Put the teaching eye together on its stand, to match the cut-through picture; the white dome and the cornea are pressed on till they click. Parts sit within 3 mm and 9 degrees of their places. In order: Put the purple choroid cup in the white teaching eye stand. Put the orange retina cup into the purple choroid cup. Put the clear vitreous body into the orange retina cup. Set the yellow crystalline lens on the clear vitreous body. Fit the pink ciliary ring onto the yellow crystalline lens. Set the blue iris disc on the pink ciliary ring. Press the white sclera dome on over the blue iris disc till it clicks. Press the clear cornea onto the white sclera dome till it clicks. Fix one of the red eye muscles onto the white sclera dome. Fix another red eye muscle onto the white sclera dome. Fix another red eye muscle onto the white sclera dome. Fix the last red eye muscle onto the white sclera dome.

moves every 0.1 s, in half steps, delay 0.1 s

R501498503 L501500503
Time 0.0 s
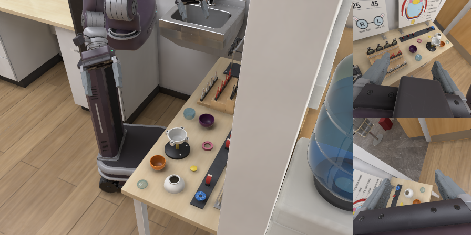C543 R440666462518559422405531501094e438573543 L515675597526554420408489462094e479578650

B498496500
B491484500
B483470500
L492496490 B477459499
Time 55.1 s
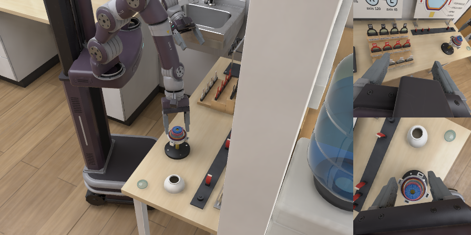C543 R496730477505593464401500487066e468614515 L513706593546554429421489440094e465609634

R487508384502524501500
R486522381502524501500
R488536387500522500500
R490552409500516500500
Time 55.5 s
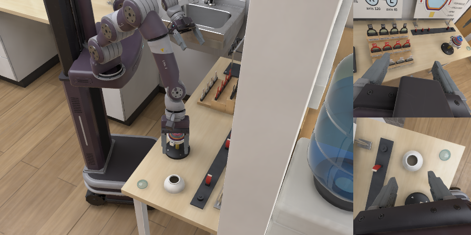C543 R494735453498594466400499503066e469623499 L513706592546554429421489440094e465609634

R494560437498510499500
R497550467
R497536489
R499516502498500499500
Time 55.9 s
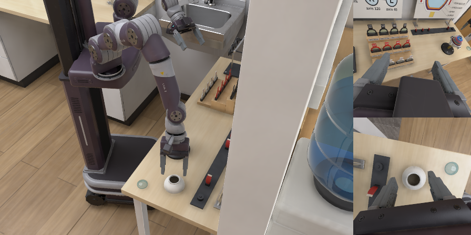C543 R493746444497594466400500508066e471633491 L513706592546554429421489440094e465609634

hold
hold
R500498500
hold
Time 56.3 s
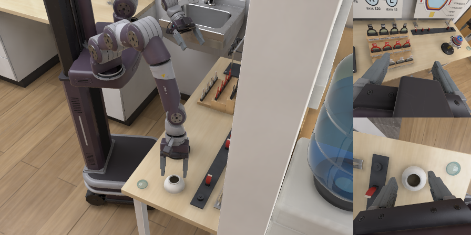C543 R494746444497594466400500508066e471633491 L513706592546554429421489440094e465609634

R499500502
R497510501
R497520501
R497530501
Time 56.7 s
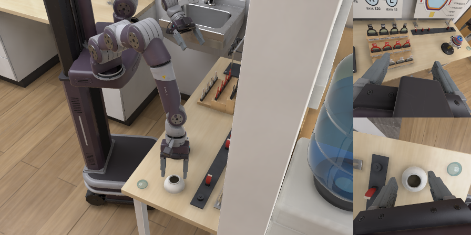C543 R494748444497594466400500508066e472634491 L513706592546554429421489440094e465609634

R499532502498502499500
R499526502
R499518502
R499506502
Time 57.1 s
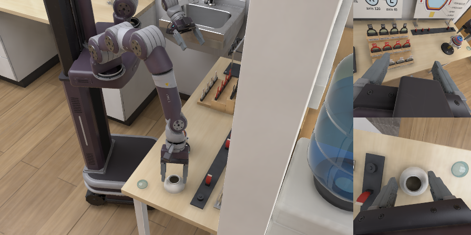C543 R494755444497594465400500509066e473639489 L513706592546554429421489440094e465609634

hold
hold
hold
R499498502500500500470
hold
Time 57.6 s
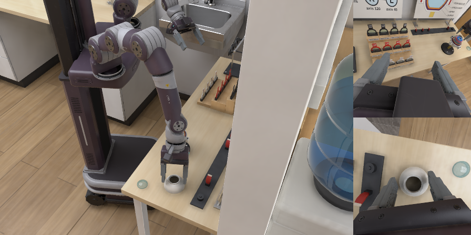C543 R494755444497594465400500509065e474640488 L513706592546554429421489440094e465609634

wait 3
R499498502500500500491
hold
hold
R499486502
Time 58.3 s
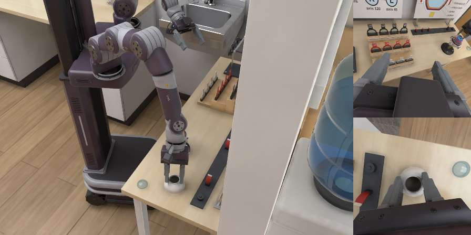C543 R494755444497594465400500509042e474640489 L513706592546554429421489440094e465609634

R498470503
R498444511500498500500
R500422523500496500500
R503406551500492500500
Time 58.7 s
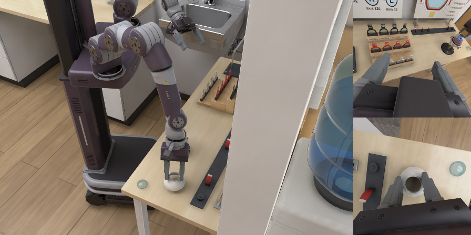C543 R494747445498594465400500508042e471632493 L513706592546554429421489440094e465609634

R504400580502488501500
R508408606502482501500
R508422620502478501500
R508440627502474501500
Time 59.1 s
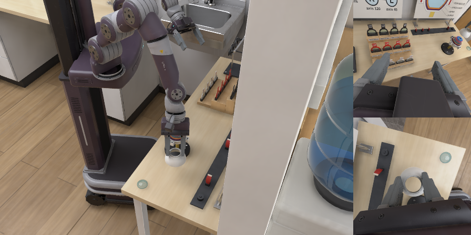C543 R495730459501593464400501500042e467618505 L513706592546554429421489440094e465609634

R508456625502472501500
R507482603503476502500
R504502573503482502500
R502516539503490499500
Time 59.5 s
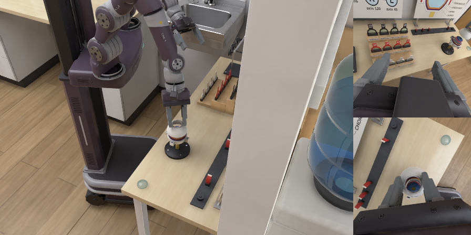C543 R497721485507593465402500480042e462608523 L513706593546554429421489440094e465609634

R499520513
R498514503
hold
hold
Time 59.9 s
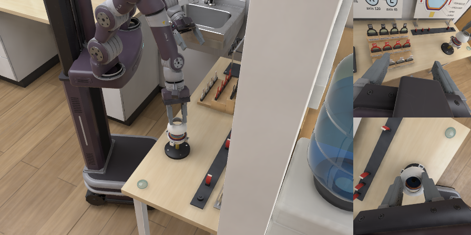C543 R497724488508594466403500477042e464609522 L513706592546554429421489440094e465609634

hold
R497504501
R496512500
R497518498
R497522501
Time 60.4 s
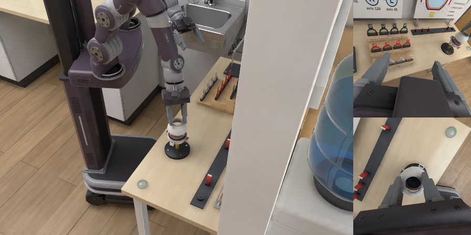C543 R497726488508594466403500477042e465611521 L513706592546554429421489440094e465609634

R499524502
R499524502
R497518501e515512491 Le498500499
R497512501501500498500
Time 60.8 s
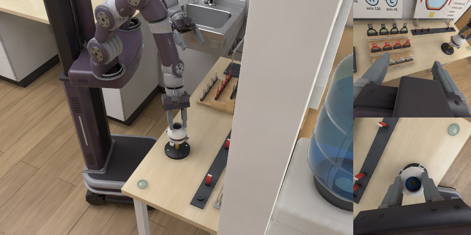C543 R497731488508594466403500477042e468614520 L513706592546554429421489440094e464609634

R499510502
R499510502
R499512502
R499516502
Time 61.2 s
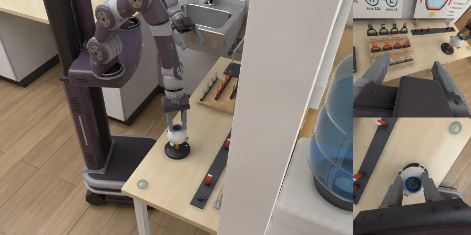C543 R497733488509594466403501477042e469615519 L513706593546554429421489440094e465609634

hold
hold
R497508501
R497504501
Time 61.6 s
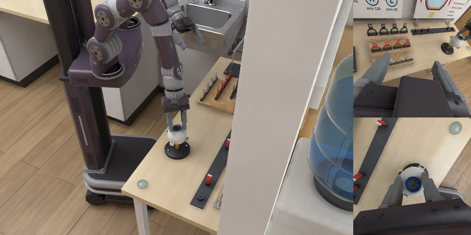C543 R497733488509594466403501477042e469615519 L513706593546554429421489440094e465609634

R497498501
R499496502
hold
R499494502
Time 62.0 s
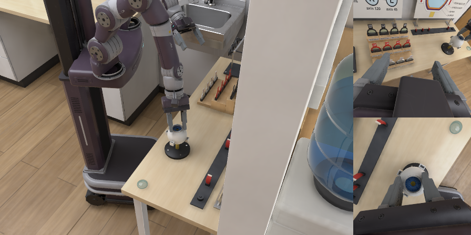C543 R497733488509594467403501477042e469615519 L513706592546554429421489440094e464609634

hold
hold
R499496502
R497500501499500502512
hold
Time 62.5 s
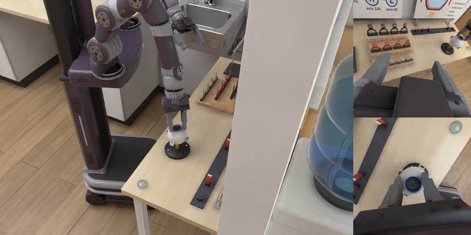C543 R497733488509594467403501477047e469615519 L513706592546554429421489440094e464609634

hold
R499500502500500500500
hold
hold
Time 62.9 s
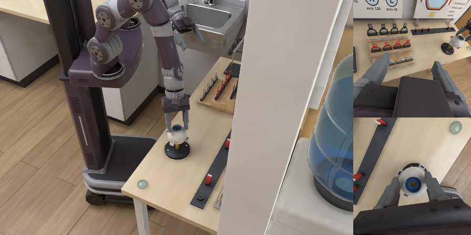C543 R497733488508594467403500477054e469615519 L513706592546554429421489440094e464609634

R497492501
R497486501
R493478496500502500500
R487474487500506500506
R468480461500516500500
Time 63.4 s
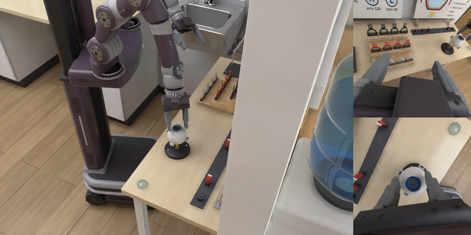C543 R496730487508594467402500478055e467612519 L513706592546554429421489440094e464609634

R447490434500526500500
R429506414500534500500
R422518402500538500500
R420530401499540502500
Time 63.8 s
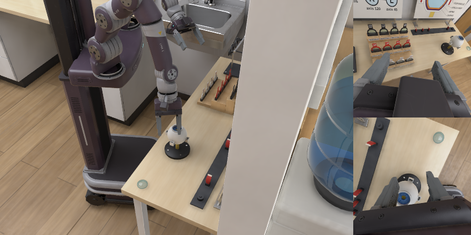C543 R485730472502594467400501498060e462613509 L513706592546554429421489440094e464609634

R422540402499538502500
R425552409499534502500
R430562415499528502500
R447566434499522502500
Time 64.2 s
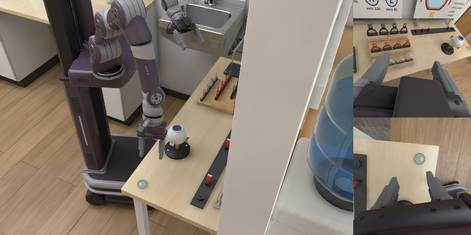C543 R470739452492595468403500523060e458624492 L513706592546554429421489440094e464609634

R462566458497514501500
R482550480497506501500
R494532494
R499516502
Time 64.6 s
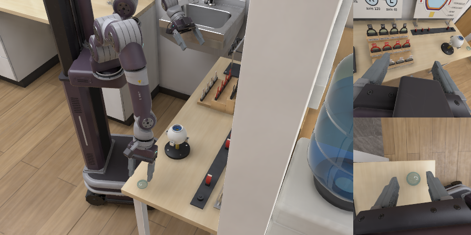C543 R463752444489595469405499531060e458634484 L513706592546554429421489440094e464609634

R501504503498500499500
hold
hold
R498510499
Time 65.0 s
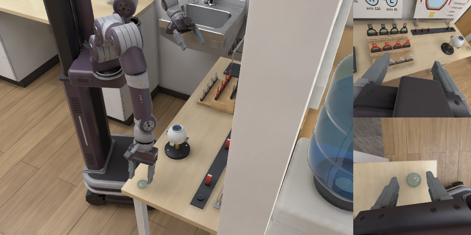C543 R464753444489594469405500531060e458635484 L513706592546554429421489440094e464609634

R498522499
R498530499
R500530500
R499526502
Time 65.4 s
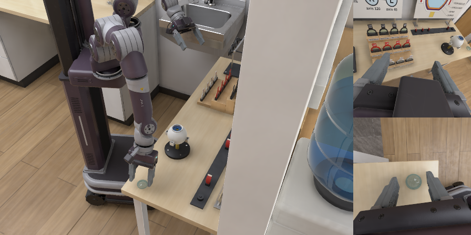C543 R463758444489594469405500531060e458639483 L513706592546554429421489440094e464609634

R499518502
hold
hold
hold
